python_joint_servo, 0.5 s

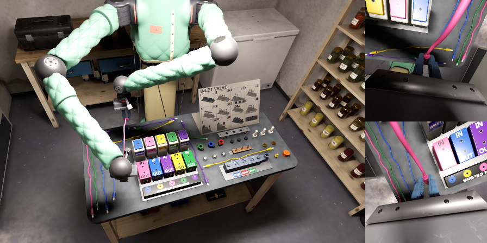R joints 90 32 -114 74 -68 84 -142, 854 -230 164, -39 1 -92, 1 100 0, 13. L joints 103 -1 -117 110 -95 63 117, 552 -227 219, 14 1 -99, 10 -100 0, 13. Torso joints 865. Base. Camera 1426 -118 1210, -64 14 -76, 13 99 8
right.servo_j([1.570, 0.555, -1.992, 1.286, -1.190, 1.471, -2.487])
right.gripper.move(0.013)
left.servo_j([1.792, -0.015, -2.043, 1.922, -1.666, 1.108, 2.039])
left.gripper.move(0.013)
torso.move(0.865)
base.move(0.000, 0.000, 0.000)

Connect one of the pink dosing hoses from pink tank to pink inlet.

right.servo_j([1.498, 0.494, -1.965, 1.143, -0.934, 1.717, -2.430])
right.gripper.move(0.000)
left.servo_j([1.892, -0.021, -2.177, 2.060, -2.055, 1.166, 2.266])
left.gripper.move(0.000)
